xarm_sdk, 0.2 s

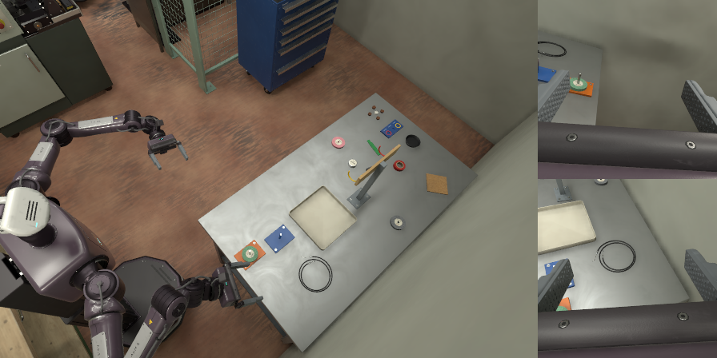R 400 -539 1262, 74 -45 -50, -43 -89 15, 110. L 537 50 1160, -24 -97 -7, -94 21 25, 110. Base. Camera 254 -665 2352, 37 28 -89, 67 -74 5
right.set_servo_cartesian([399.7, -538.5, 1262.4, 163.2, -58.5, -11.5])
right.set_gripper_position(850)
left.set_servo_cartesian([537.5, 50.1, 1160.0, 106.1, -74.8, -29.3])
left.set_gripper_position(850)
base.move(0.0, 0.0, 0.0)

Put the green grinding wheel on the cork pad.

right.set_servo_cartesian([399.8, -537.8, 1262.6, 162.9, -58.6, -11.3])
left.set_servo_cartesian([537.7, 50.5, 1159.9, 105.8, -74.9, -29.0])
base.move(4.0, 10.4, -1.5)
